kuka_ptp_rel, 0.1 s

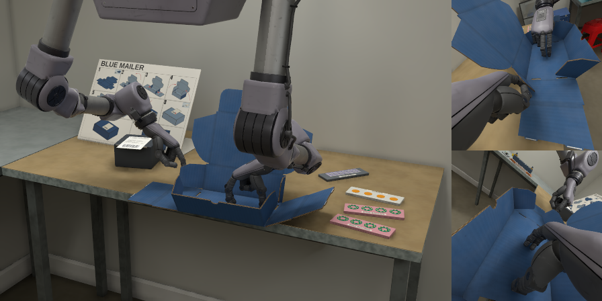R joints -18 -1 87 -141 70 80, 246 -61 817, 1 1 -100, 8 100 1, 71, tips 15 2 124, 24 87 125, 5 89 125, -11 40 66, -27 38 59. L joints -15 21 88 -126 71 119, 272 208 850, -31 -3 -95, -54 83 15, 0, tips 33 -78 95, 26 -110 121, 5 -41 64, -11 -38 58, -27 -36 55. Torso joints 627. Base. Camera -984 -604 1415, 85 42 -32, 44 -90 1

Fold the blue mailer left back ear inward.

R: GRIP(54.9)
R: SET_thumb({thumb_x 0.0, thumb_y 1.1, thumb_z -0.3})
L: PTP_REL {A1 -2.72, A2 -1.06, A3 2.62, A4 -0.76, A5 -3.79, A6 -1.59}
